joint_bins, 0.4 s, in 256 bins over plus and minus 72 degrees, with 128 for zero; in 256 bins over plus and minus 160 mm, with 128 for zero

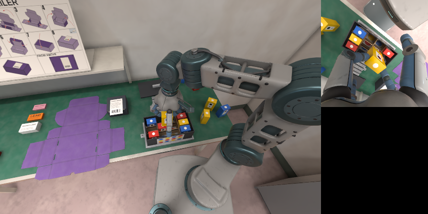R joints 39 -104 -3 112 0 70 -33, 318 174 233, 0 1 -100, -15 99 0, 47, tips 0 -32 157, 98 0 155, 0 34 157, -97 0 156. Torso joints 582. Base. Head 6 56. Camera 11 171 742, 56 6 -83, 11 -99 0

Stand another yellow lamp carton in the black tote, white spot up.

136 125 120 145 128 119 110 52 128 128 128 128 128 128 128 128 128 128 128 128 128 128 128 128 128 128
